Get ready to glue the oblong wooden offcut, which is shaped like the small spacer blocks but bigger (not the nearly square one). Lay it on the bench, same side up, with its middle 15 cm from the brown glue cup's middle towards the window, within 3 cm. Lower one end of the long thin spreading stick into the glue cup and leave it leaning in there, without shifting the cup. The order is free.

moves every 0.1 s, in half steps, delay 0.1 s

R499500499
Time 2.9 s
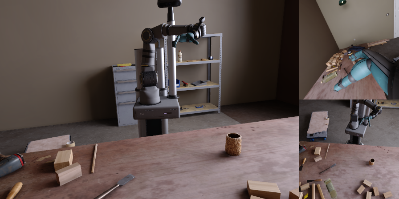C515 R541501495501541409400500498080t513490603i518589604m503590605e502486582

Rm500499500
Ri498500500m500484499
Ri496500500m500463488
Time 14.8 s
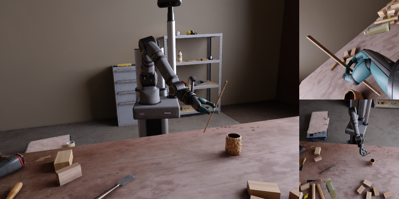C515 R566567453594521472466528410001t514528590i515546592m506538553e498501541

R584482485500460473500
R581482484498462474500
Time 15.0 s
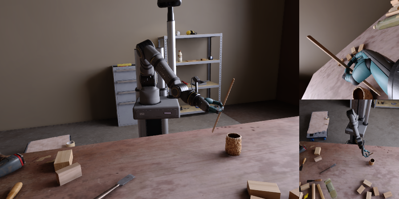C515 R576565451598512486483530406001t514528590i516546592m506538553e493509532

R571484485498466477500
R560486485498470480500e489582453
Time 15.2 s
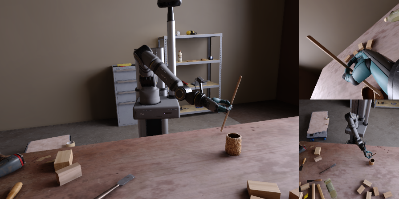C515 R583564451600505497496530405001t514528590i515546592m506538553e490516527

R547488489498476483500
R536492491499482487500
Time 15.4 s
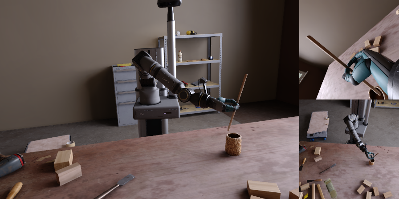C515 R586563450600501503503530405001t514528590i516546592m506538553e490520525

R521496496
hold
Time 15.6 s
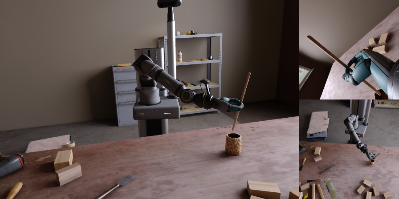C515 R589562449600498508509529405001t514528590i516546592m506538553e491525523

R500498500499498499500
hold
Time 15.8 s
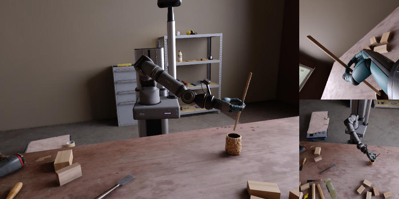C515 R590562449600497509510529405001t514528590i516546592m506538553e492526522

hold
hold
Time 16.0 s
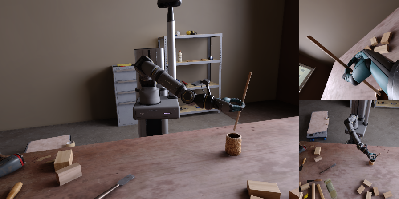C515 R590562449599497510510529405001t514528590i516546592m506538553e492526522

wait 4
R497498500
hold
hold
R503518503504500502500
R507540502508500503500
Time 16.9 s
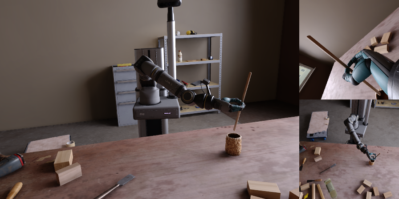C515 R590562449599497510510529405001t514528590i516546592m506538553e492526522

R507568504511500503500
R504584504513500505500
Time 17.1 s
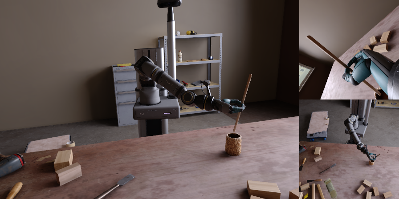C515 R591566449599497510510532406001t514528590i516546592m506538553e493528521

R500594508513500505500
R497590506511500506500
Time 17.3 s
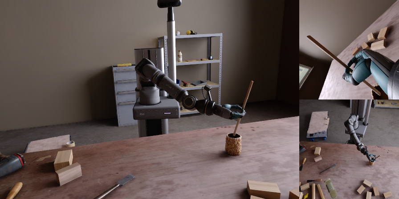C515 R591573450600498510510535407001t514528590i516546592m506538553e494532520

R497578506510500505500
R497562506508500503500
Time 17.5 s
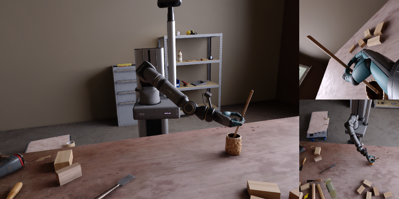C515 R591581450600499510509538408001t514528590i516546592m506538553e494535519

R498544504506500503500
R496528501
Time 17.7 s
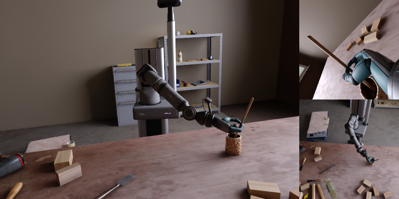C515 R591587451600500510509541409001t514528590i516546592m506538553e495538518

R497514500501500501500
hold
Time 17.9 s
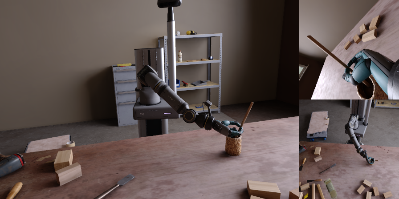C515 R591589451600501510509541409001t514528590i516546592m506538553e495539518

hold
hold
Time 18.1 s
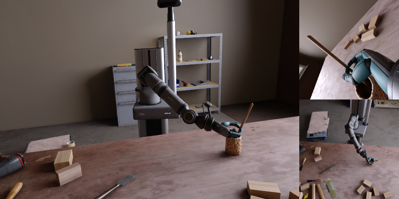C515 R591590451600501510509542410001t514528590i516546592m506538553e495539518

Rt501504499i501495497
R499498499t500501500i500498499
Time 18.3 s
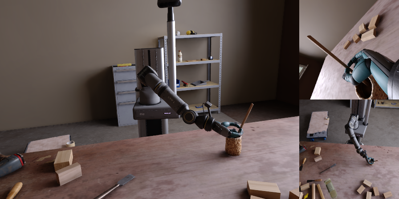C515 R591590451600501510509542410001t514528590i516546592m506538553e495539518

R500500497t500499500i500501500
R500500497t500499500i500502500
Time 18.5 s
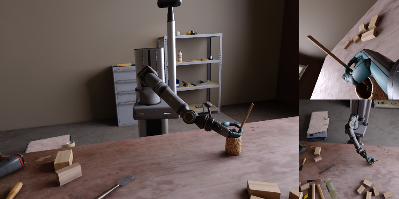C515 R591590451600501510509542410001t514528591i515546592m506538553e495539518

R500500497t500498500i500502500
Rt500497500i500503500
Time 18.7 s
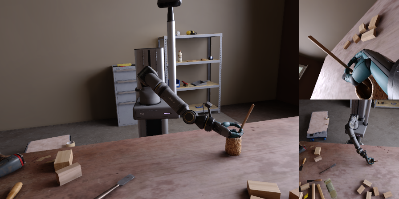C515 R591590450600501510509542410003t514527591i515548592m506538553e496539518

R493498498t500494500i499507500m500500501
R483498499t499490500i498512500m500499505
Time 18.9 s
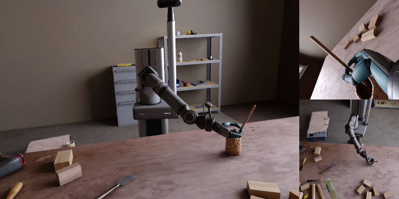C515 R591590450600501510509542410005t514525591i515549592m506538553e496539518

R465498497t499486500i498516499e474494502
R448496500t499487503i498516501m500500505e462490503
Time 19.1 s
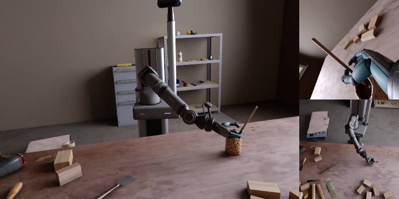C515 R590590450600501510509542410015t514519591i514557592m506537555e494539518

R427496497t499490501m500500505
R414496496t499495500
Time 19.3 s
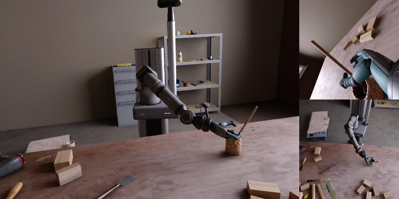C515 R586590450600501510508542410025t513513592i513565592m506537558e492538518

R408498493m500499503
R415498491
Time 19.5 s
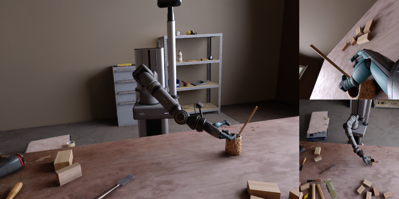C515 R577589450600501510508542410032t513508592i513570593m506537561e486535520

R430498492
R446498495i500500499
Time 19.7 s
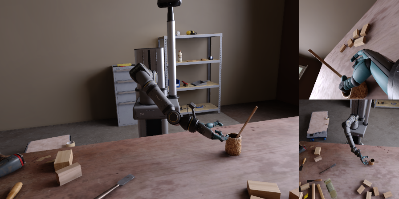C515 R572589449600501510508542409032t513508592i513570593m506536562e485535520

R468498497
R483498499
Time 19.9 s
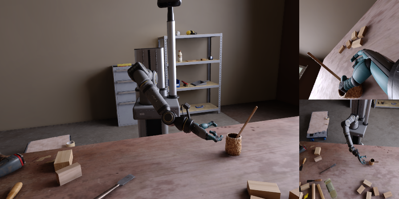C515 R567589449600501510508542410032t513508592i513570593m506536562e483533521

hold
hold
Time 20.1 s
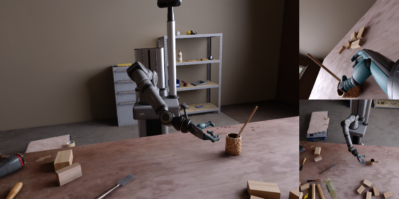C515 R565589448600501510509542410032t513508592i513570592m506536562e482533521

hold
hold
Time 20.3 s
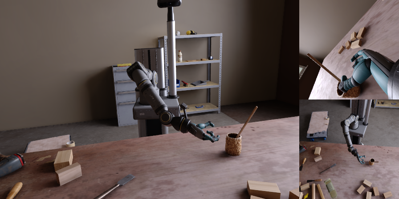C515 R564589448600501510509542410032t513508592i513570592m506536562e482533521

Rt501499503i500503504m499500504
Rt502494509i501509510m499501517
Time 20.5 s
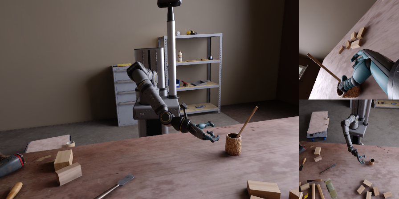C515 R564589448600501510509542410032t513508592i513570592m506536562e482533521

Rt502488512i503515512m498519536
Rt499484508i504512508m498547538
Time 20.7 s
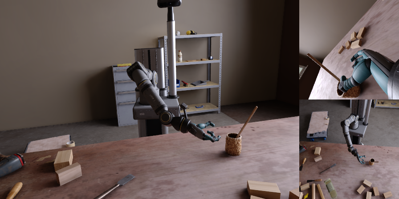C515 R564589448600501510509542410039t514504598i513577600m505536573e482533521

Rt501488503i505509502m499546525
Rt499494501m500535509
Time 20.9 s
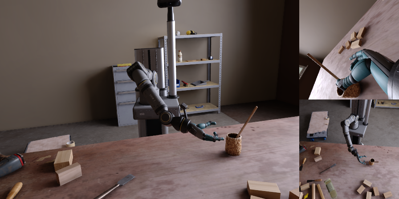C515 R565589448600501510509542410059t514497603i515586604m503552597e482533521

Rt499497500m500517500
hold
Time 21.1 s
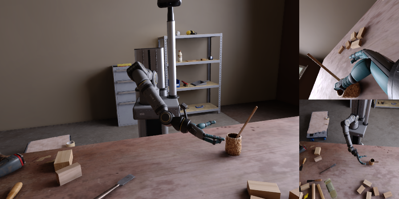C515 R565589448600501510509542410080t514491603i518589604m503581606e482533521

Rm500504499
R494500500500502500500
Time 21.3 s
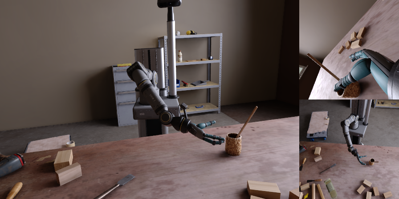C515 R565589448600501510509542410080t513490603i518590604m503589605e482533521

R477500502501506504500
R452500504501510507500
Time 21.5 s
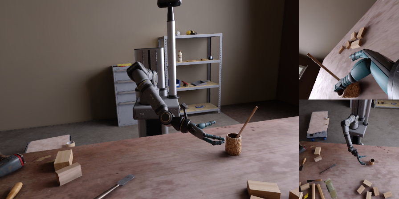C515 R564589448600501509508542410080t513490603i518590604m503589605e481533521

R422500507502514511500
R399502506501518516500e448460532
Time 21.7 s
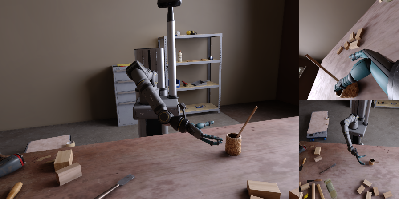C515 R560590449600503506504542410080t513490603i518590604m503590605e478530523

R382502509502522520500e445452541
R372502510504524521500
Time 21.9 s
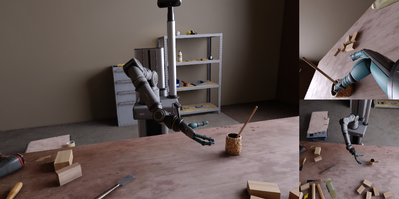C515 R551590449600508500497543410080t513490603i518590604m503590605e473526526

R367502512504526521500
R365504511504526521500
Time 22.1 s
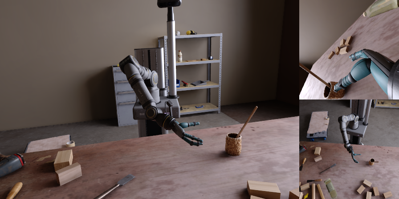C515 R543590450599513495490543410080t513490603i518590604m503590605e471523528

R367504510504526521500
R367504510502526523500
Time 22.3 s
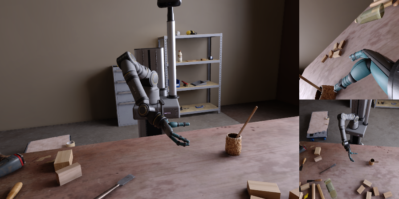C515 R531591450597519487480543412080t513490603i518590604m503590605e468519533

R367504510502526523500
R368504511502526523500
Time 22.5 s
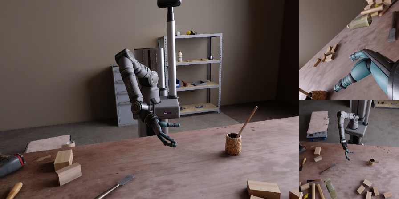C515 R517592451594527478468542415080t513490603i518590604m503590605e465513539

R368504511504526521500
R369504510504526521500
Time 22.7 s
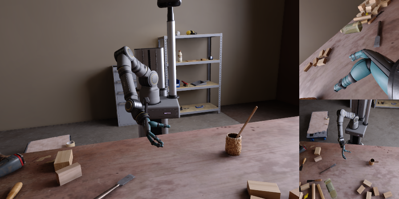C515 R508592452591532472460540418080t513490603i518590604m503590605e464512540

R368502508504526521500
R368504508505526523500
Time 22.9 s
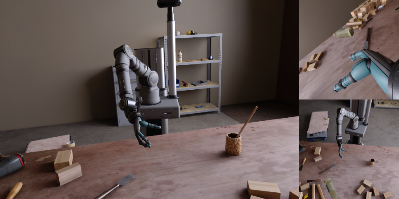C515 R496593453586538466452538421080t513490603i518590604m503590605e464510543

R368504508505526523500
R369504510504526521500
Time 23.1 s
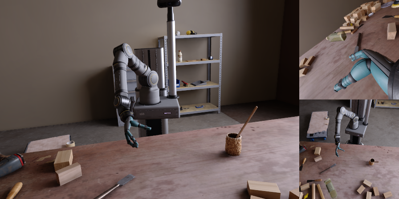C515 R482593454579546459441535427080t513490603i518590604m503590605e463507547

R368504508502528523500
R368504508502526523500
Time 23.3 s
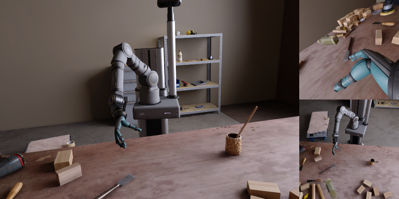C515 R473594454574550455435533431080t513490603i518590604m503590605e462507548

R368504508502526523500
R368504508504526521500
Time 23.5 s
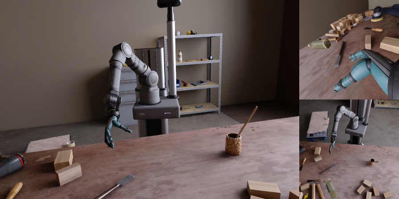C515 R458595455565556448426528438080t513490603i518590604m503590605e461507549

R370504507504528521500
R371506508504528521500
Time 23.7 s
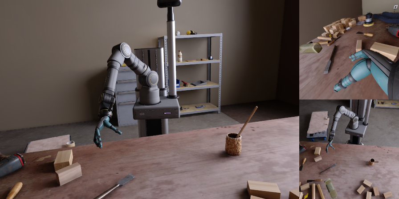C515 R450595456559559445422524443080t513490603i518590604m503590605e460507549

R371506508503528524500
R371504508503526524500
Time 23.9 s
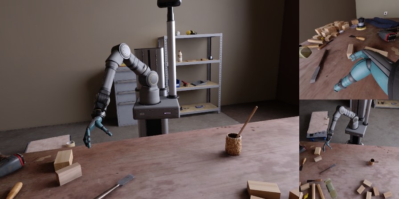C515 R435596456548564440415519452080t513490603i518590604m503590605e459508549

R372504507502526523500
R377504506504526521500
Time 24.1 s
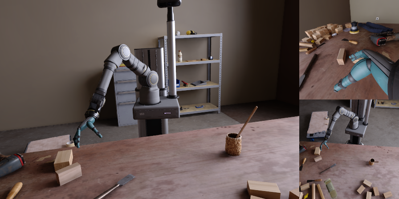C515 R424596457539568438410513458080t513490603i518590604m503590605e459510547

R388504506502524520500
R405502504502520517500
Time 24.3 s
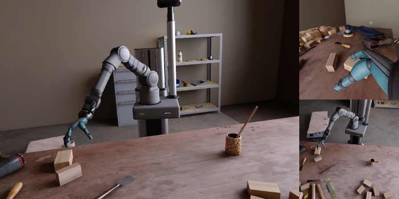C515 R416597458532570436407509464080t513490603i518590604m503590605e459511546

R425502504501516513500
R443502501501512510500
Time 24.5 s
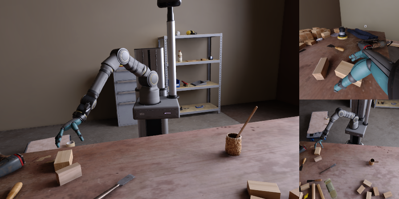C515 R405597458522572435404503471080t513490603i518590604m503590605e458515543

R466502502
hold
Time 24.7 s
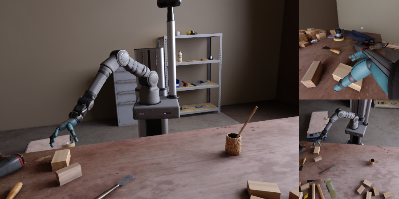C515 R400598459518573434403501474080t513490603i518590604m503590605e458516542

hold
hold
